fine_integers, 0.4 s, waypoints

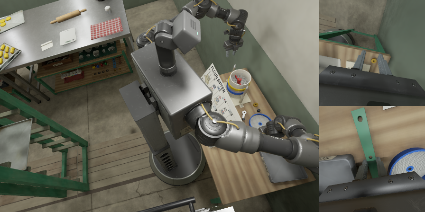R 430 -346 14, 0 0 -100, 26 97 0, 25. L 628 222 134, 0 0 -100, 97 -25 0, 36. Base. Camera -109 -432 1154, 10 48 -87, 87 -46 -15
42974,-34599,1435,4049,31148,68,2514,62843,22183,13351,24841,19221,13,3583,0,0,0

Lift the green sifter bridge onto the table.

42919,-34524,1263,4050,31161,66,4013,62858,22167,13323,24844,19221,6,3583,-16,0,4
